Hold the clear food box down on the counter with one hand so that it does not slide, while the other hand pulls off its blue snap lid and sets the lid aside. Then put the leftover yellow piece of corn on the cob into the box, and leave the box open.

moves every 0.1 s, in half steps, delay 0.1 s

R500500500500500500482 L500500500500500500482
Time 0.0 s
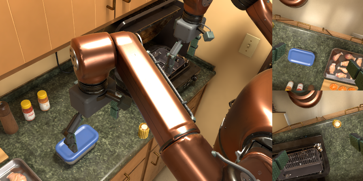C546 R553652431500600500435500424138e615607488 L485652350500600500435500424138e544603286

R495506496497506502500 L496510505506506501500
R486516490489516505500 L491524511512516504500
R471534483478532511500 L480550524523532506500
R457552474467546516500 L468574535535548507500
R445566467458558520500 L459596543545562508500
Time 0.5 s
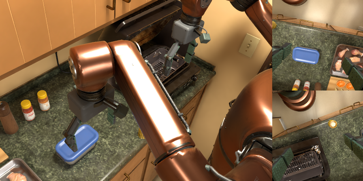C546 R549657428494599490425489435120e615611492 L482659353498599512424506435120e540612280

R436572464452566522500 L456606548553570509500
R435572463452568522500 L457606550553570509500
R439568465453566521500 L460598550550566509500
R440568467453562521500e519558541 L462592546547562508500
R434574468451564520500 L461594549549566507500
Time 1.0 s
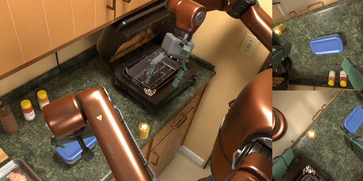C546 R535673421469589467408463485120e618625502 L473681363508589545403517485120e533636273

R421586468445566519500 L459602556552570505500
R405598466442568514500 L457610557551574503500
R398604469436564510500 L461610559550574502500
R396606473436558506500 L467602557546572502500
R395606479435552504500 L472590554541566503500
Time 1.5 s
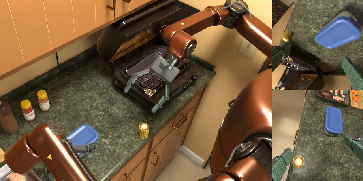C546 R518691414445571456417460539120e617638505 L465701373534570563408511537120e520668284

R392606478436550503500 L480570541533550501500
R391606481438548502500 L485550528523534501500
R399600481442544501500 L494526512511518502500
R411590484450540501500
R430570488460532502500
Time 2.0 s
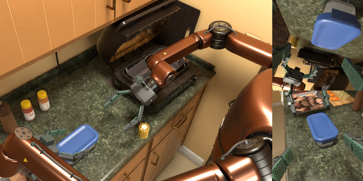C546 R495713410428549451439487578120e608663499 L461713381554557562424500565120e510682309

R451548493472522502500
R472526498484514502500
R488510501494506502500
R497502502
hold
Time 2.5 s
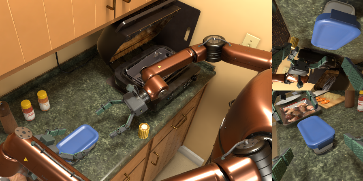C546 R487721408421541453449500586120e605677493 L461713380553557562424500565120e510682309

hold
R500500500
Re494482499
Re490464500
R500498500e483446497
Re486444498
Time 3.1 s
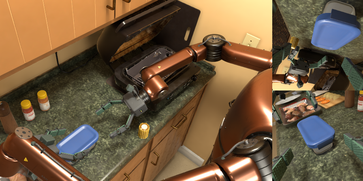C546 R486721408421541454449500586120e605675493 L461713380553558562424500565120e510682309

hold
hold
hold
hold
R488514494500500500493e487498485 L497512510500500500492
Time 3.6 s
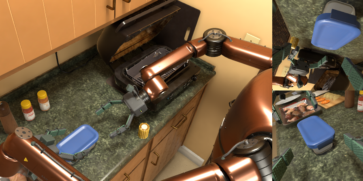C546 R486721408421541454449500586120e603669492 L461713380553558562424500565120e510682309

R472534485e469496463 L494526519
R453560472e446482430 L490544531
R440574467 L488554535
R442570470 L490552531
R451554478 L495544521
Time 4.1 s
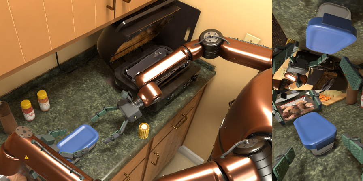C546 R480730404422541453449501586113e595665482 L459719385553557562424500565112e509684314

R464538486 L498536511
R473528490502502499500 L500528507
R485518493
R492508496 L500508500500500500500
hold
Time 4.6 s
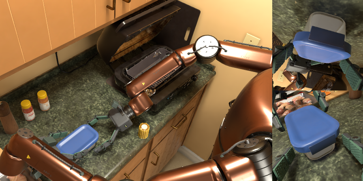C546 R472739401421541453449500586113e586660465 L459728388553557562424500565112e509687319

R501500502500500500460
R501500502500500500460
R500498500500500500460
R502498499500500500460
R502498499500500500460
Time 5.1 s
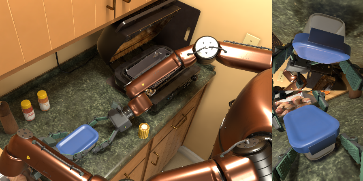C546 R472739400421541454449500586097e586661465 L458728387553557562424500565112e509687319

R503500500500500500460
R501500502500500500460
R501500502500500500490
R500500500500500500490
R500500500500500500490
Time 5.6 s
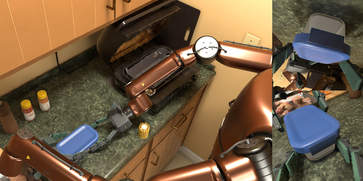C546 R472739400421541454449500586081e586661465 L458728387553557562424500565112e509687319

hold
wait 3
L501500502500500500460
L501500502500500500460
L501500502500500500460
L502498499500500500460
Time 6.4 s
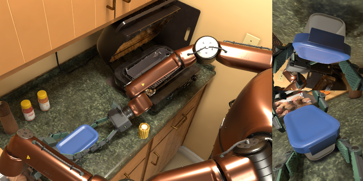C546 R472739400421541454449500586080e586660464 L458728388553557562424500565107e509687319

L502498499500500500460
L500498500500500500490
L500498500500500500490
L501498502500500500490
L501496502
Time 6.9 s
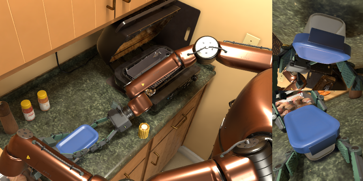C546 R472739400421541454449500586080e586660464 L458728388554557562424500565097e509687319

L501490502
L503482500
L502470499
L502468499
L500468500
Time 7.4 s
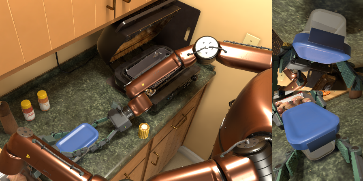C546 R472739400421541454449500586080e586661464 L459725388553557562424500565097e509686319

L501474502
hold
hold
hold
hold
L489498515500494500500
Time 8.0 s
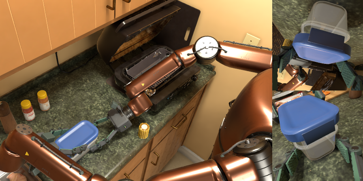C546 R472739400421541454449500586080e586661464 L459721388554557562424500565097e508685318

L473496534500484500500
L450492562500470500500e495494521
L435490585501460502500e494496523
L422488598501452502500
L418488602500448503500
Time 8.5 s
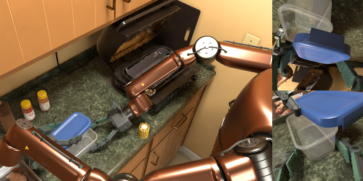C546 R472739400421541454449500586080e586661465 L450720398543557570414501551097e507684322

L425496592500452503500
L438506575501460502500
L456524553501472502500
L469544536501480502500
L482566520
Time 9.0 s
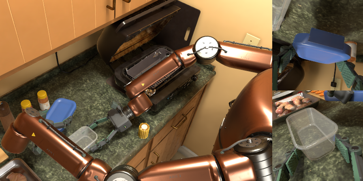C546 R472739400421541454449500586080e586661465 L436722415520557580403500524097e507686330

L492582510500494500500
L498578504
L500562503500498500500
L500542500
L502530499
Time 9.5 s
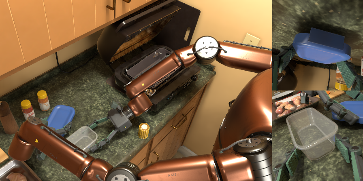C546 R472739400421541454449500586080e586661465 L435737417517557580402500521097e508691334

L502520499
hold
hold
hold
hold
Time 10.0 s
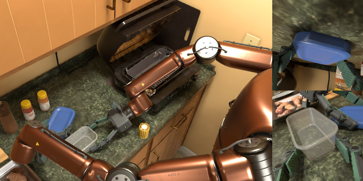C546 R472739400421541454449500586080e586661465 L435739417517556581402500521097e508692335

L501502502497500500519
hold
L501500502498500501500
hold
hold
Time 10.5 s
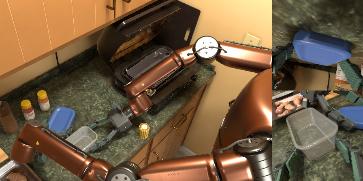C546 R472739400421541454449500586080e586661464 L435740417517557580402500521116e508692335

L500498500
L500496500
L500478500496498501500
L500456500494496502500e500488466
L503434500490492502500e499482450
L508424497488490501500
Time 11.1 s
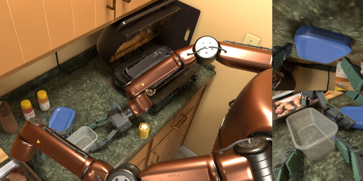C546 R472739400421541454449500586080e586661465 L435737417516559579402500520116e508691333

L519430492487490499500
L532444483486490498468
L557462470483488493500
L581468455478484489500
L606472442471480483500
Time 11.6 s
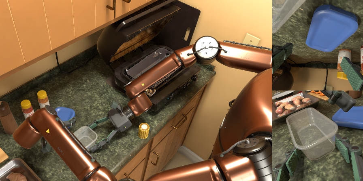C546 R472739400421541454449500586080e586660464 L441723413510568573401503510109e510688314

L622470434466478480500e529448382
L631468430463476479500e529434392
L636468429462476478500e528422404
L641470433462476478500
L643476443462476480500
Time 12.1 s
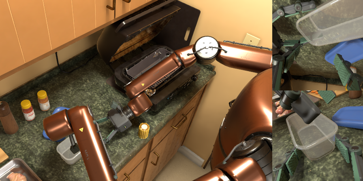C546 R472739400421541454449500586080e586661464 L467716399507583555402516489084e517674291

L649486461460478484500
L653494481460480489500
L652506504459482494500
R501500502 L647514524463484499500
L645524543463486504500
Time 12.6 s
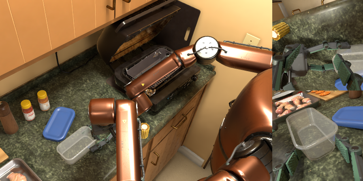C546 R472739400421541454449500586080e586661464 L496714393507594533406518470084e518665287

L640528553465486505500
L630528556467488506500
L614524552471490508500
L589518540477492506500e467520621
L566512527485496503500e479498585
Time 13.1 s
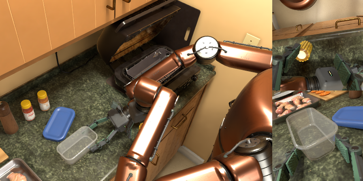C546 R472739400421541454449500586080e586661464 L525720403501600509410505457084e507674311

L538506515491498501500e487484544
R502500499
hold
L500500500
hold
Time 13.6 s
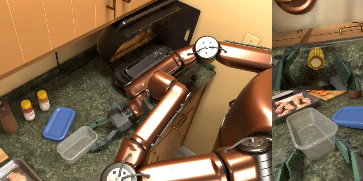C546 R472739401421541454449500586080e586661465 L534722407499600501411499455084e504673323

hold
L497512507502498499488
L492526513
L486542522503498500500
L481548525503500500500
